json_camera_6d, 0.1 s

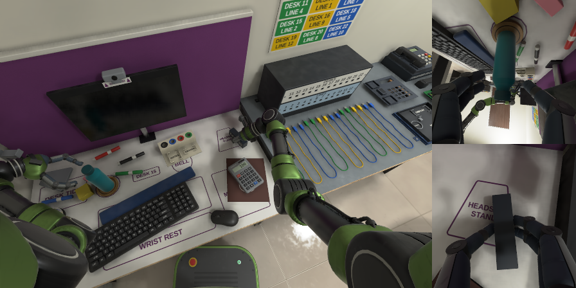R 111 -35 999, -30 13 95, 80 -50 32, 25, tips 0 -21 145, 12 21 146, -12 21 147. L -530 110 747, 76 29 58, -9 -84 54, 66, tips 0 42 146, 12 -40 146, -12 -41 146. Base. Head 0 57. Camera 1597, 0 -54 -84
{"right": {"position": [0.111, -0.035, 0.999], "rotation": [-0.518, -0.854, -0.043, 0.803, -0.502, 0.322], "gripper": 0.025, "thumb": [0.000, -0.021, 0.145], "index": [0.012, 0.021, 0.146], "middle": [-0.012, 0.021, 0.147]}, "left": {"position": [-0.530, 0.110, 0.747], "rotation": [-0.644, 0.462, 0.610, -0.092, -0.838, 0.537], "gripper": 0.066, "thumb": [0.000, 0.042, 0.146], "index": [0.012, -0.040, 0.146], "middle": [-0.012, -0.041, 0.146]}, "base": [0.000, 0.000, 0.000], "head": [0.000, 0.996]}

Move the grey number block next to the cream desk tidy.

{"right": {"position": [0.095, -0.040, 0.975], "rotation": [-0.518, -0.855, -0.044, 0.802, -0.502, 0.322], "gripper": 0.010, "thumb": [0.000, -0.008, 0.141], "index": [0.012, 0.012, 0.144], "middle": [-0.012, 0.011, 0.144]}, "left": {"position": [-0.555, 0.099, 0.714], "rotation": [-0.746, 0.368, 0.555, -0.086, -0.879, 0.469], "gripper": 0.056, "thumb": [0.000, 0.037, 0.146], "index": [0.012, -0.035, 0.146], "middle": [-0.012, -0.036, 0.146]}, "base": [0.000, 0.000, 0.000], "head": [0.001, 0.996]}
